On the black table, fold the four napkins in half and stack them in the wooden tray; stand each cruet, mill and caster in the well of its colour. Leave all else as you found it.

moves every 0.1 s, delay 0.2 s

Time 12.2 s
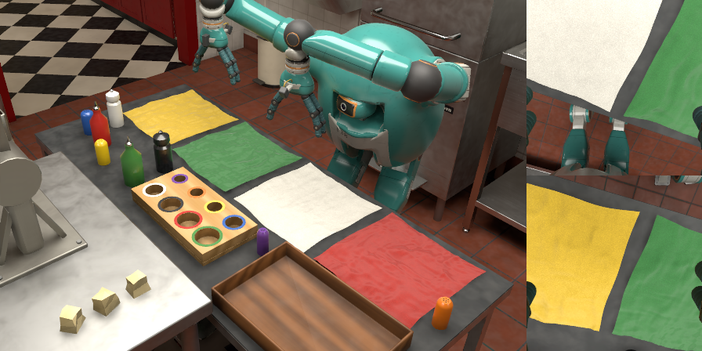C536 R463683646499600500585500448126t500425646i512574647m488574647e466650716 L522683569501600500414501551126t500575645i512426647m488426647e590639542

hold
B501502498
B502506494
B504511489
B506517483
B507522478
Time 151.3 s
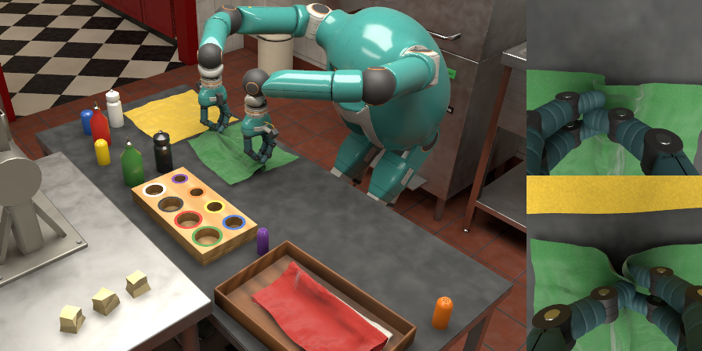C536 R463717619500600500578500563000t500508639i512517646m488514645e470659694 L497718578500600500422500437000t500485637i512485644m488485644e570652563

Lt500515506i500503501m500503501
L500500500i500505500m500505500
Lm500506500
Li500505500m500506500
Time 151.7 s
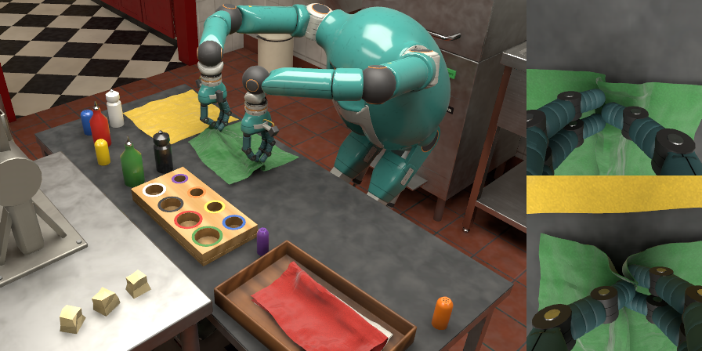C536 R463715619500600500578500563000t500508639i512517646m488514645e471659694 L496716578500600500422500437000t500500645i512485647m488486647e570652563

Li500505500m500506500
R500500500 Li500505500
Li500505500
Lt500490495i500507497m500509496
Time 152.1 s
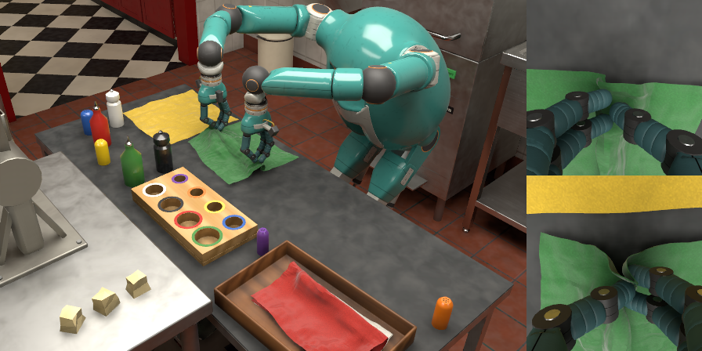C536 R463715619500600500578500563000t500508639i512517646m488514645e471659694 L496716578500600500422500437000t500505645i512491647m488493647e570652563

Lt500481489i500514493m500515492
Lt500477486i500516491m500519490
Lt500481489i500514493m500516492
Lt500488493i500510495m500512494
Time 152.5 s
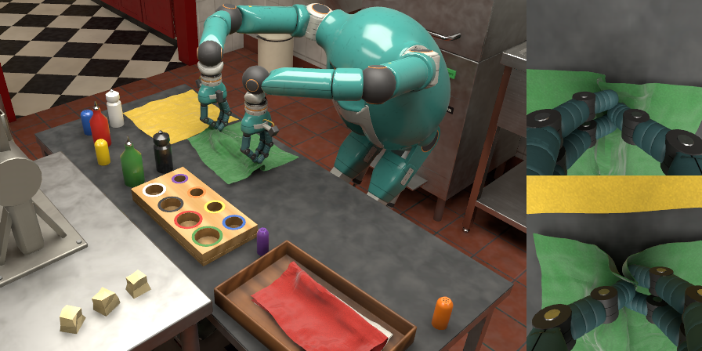C536 R463715619500600500578500563000t500508639i512517646m488514645e471659694 L496716578500600500422500437000t500502644i512496646m488496646e570652563

Lt500496497i500503498m500505497
L500500501t500500498i500500499m500501498
L501500502t500515502i500486502m500486502
L501500503t500526502i500476502m500473502
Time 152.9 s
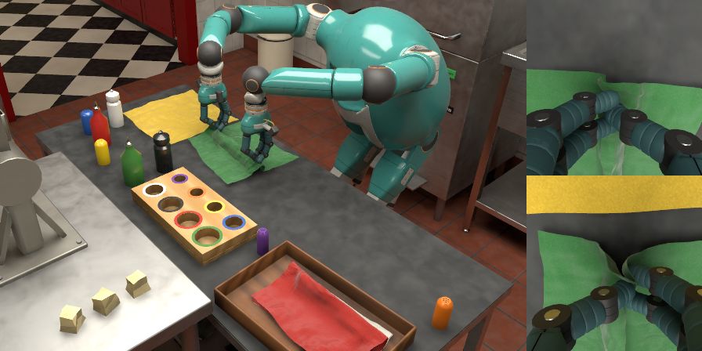C536 R463715619500600500578500563000t500508639i512517646m488514645e471659694 L496716578500600500422500437000t500502643i512496645m488497646e570652563

L501501503t500531503i500472502m500468502
L501501504500501500500t500527500i500475500m500474500
L501501504500504500500t500517500m500485499
L501500504500505500500i500492499m500494499
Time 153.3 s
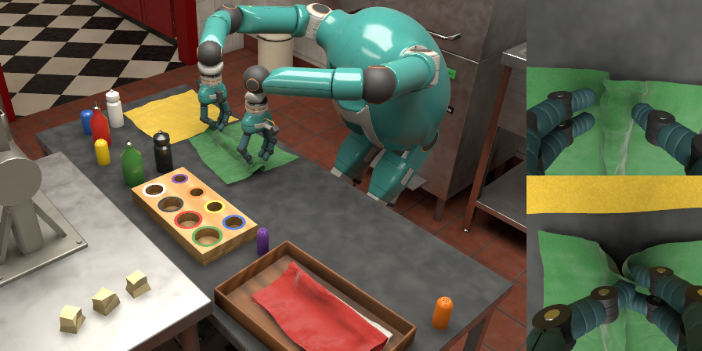C536 R463715619500600500578500563000t500508639i512517646m488514645e471659694 L497716579500600500422500437039t500527646i512473647m488471648e570652563

L501501503t500503500
L501501503t500499500i500500499
L501500503t500499500i500501500
L501500502
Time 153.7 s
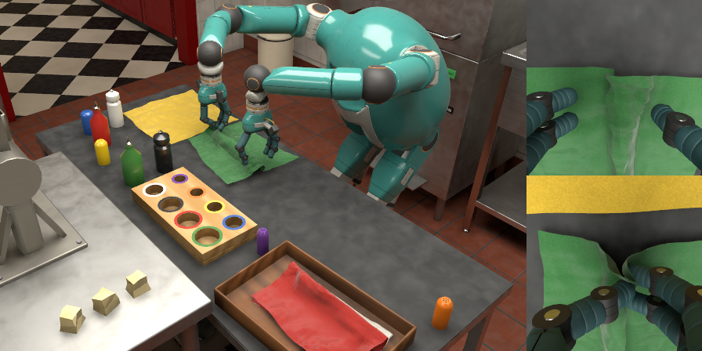C536 R463715619500600500578500563000t500508639i512517646m488514645e471659694 L497717581500600500419500441061t500540646i512462646m488462647e570652563

L501500502
L500502501
L500503500
L500505500
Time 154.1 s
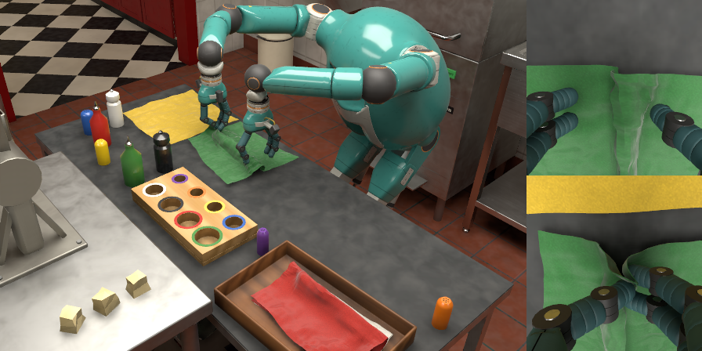C536 R463715619500600500578500563000t500508639i512517646m488514645e471659694 L498717582500600500419500441060t500539646i512463646m488462647e570652563

L500505500
L500506500
L500506500
L500507500
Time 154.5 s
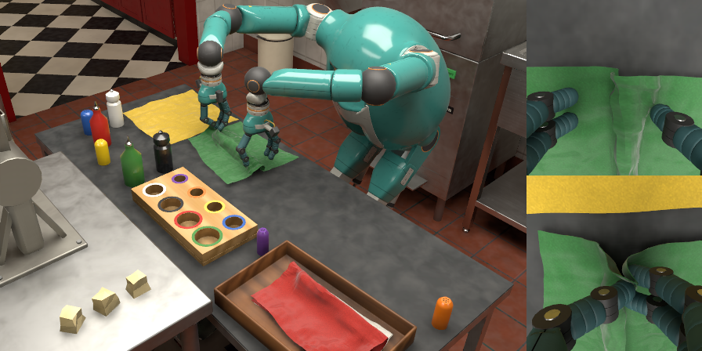C536 R463715619500600500578500563000t500508639i512517646m488514645e471659694 L498719582500600500419500441060t500539646i512463646m488462647e570653563

L500507500
L500507500
L500507500
L500506500
